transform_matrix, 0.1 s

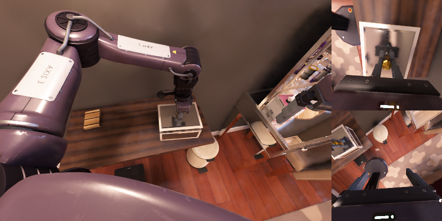R 403 -237 1248, 3 -2 -100, 2 -100 2, 110. L 518 82 992, -1 0 -100, 92 38 0, 25. Base. Head 17 53. Camera 154 39 1521, 56 17 -81, 29 -96 0
right matrix: 0.999 0.023 0.030 0.403 0.024 -0.999 -0.022 -0.237 0.029 0.023 -0.999 1.248; gripper: 0.110
left matrix: -0.384 0.923 -0.006 0.518 0.923 0.384 0.002 0.082 0.005 -0.005 -1.000 0.992; gripper: 0.025
base: 0.000 0.000 0.000
head: 0.299 0.928

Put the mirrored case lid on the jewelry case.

right matrix: 0.999 0.024 0.027 0.403 0.024 -1.000 -0.020 -0.237 0.026 0.021 -0.999 1.248
left matrix: -0.379 0.925 -0.005 0.519 0.925 0.379 0.002 0.080 0.004 -0.004 -1.000 0.990; gripper: 0.000
